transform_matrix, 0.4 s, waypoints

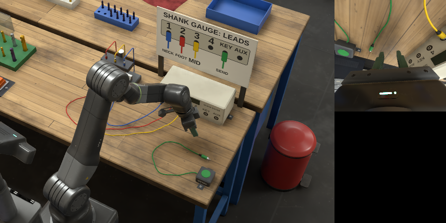R 574 -237 89, 20 -28 -94, 82 57 0, 35. Base. Camera -574 -675 1629, 58 28 -76, 47 -88 3
matrix: -0.531 0.824 0.197 0.574 0.775 0.566 -0.279 -0.237 -0.342 0.004 -0.940 0.089; gripper: 0.035
base: 0.000 0.000 0.000

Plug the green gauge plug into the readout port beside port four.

matrix: -0.145 0.988 0.055 0.532 0.929 0.155 -0.337 -0.298 -0.342 0.002 -0.940 0.060
